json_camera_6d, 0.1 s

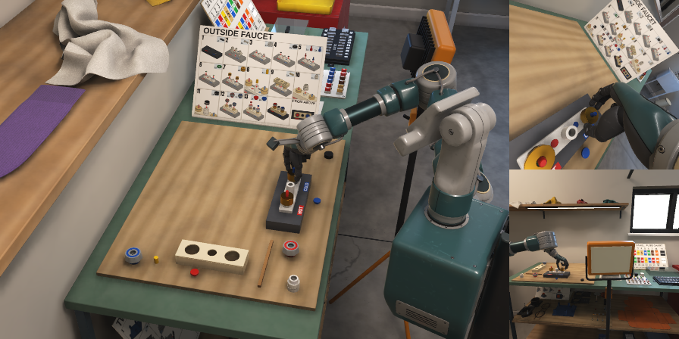R 109 6 1753, 2 79 61, -26 -58 77, 37, tips 15 21 124, 24 73 126, 6 73 125, -10 40 66, -21 39 60. Base. Camera 1152, 0 -80 -60
{"arm": {"position": [0.109, 0.006, 1.753], "rotation": [-0.966, 0.171, -0.193, -0.257, -0.584, 0.770], "gripper": 0.037, "thumb": [0.015, 0.021, 0.124], "index": [0.024, 0.073, 0.126], "middle": [0.006, 0.073, 0.125], "ring": [-0.010, 0.040, 0.066], "little": [-0.021, 0.039, 0.060]}, "base": [0.000, 0.000, 0.000]}

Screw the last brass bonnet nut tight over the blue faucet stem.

{"arm": {"position": [0.108, 0.005, 1.753], "rotation": [-0.820, 0.360, -0.444, -0.572, -0.494, 0.655], "gripper": 0.034, "thumb": [0.015, 0.023, 0.124], "index": [0.024, 0.069, 0.125], "middle": [0.006, 0.070, 0.125], "ring": [-0.010, 0.040, 0.066], "little": [-0.021, 0.039, 0.060]}, "base": [0.000, 0.000, 0.000]}
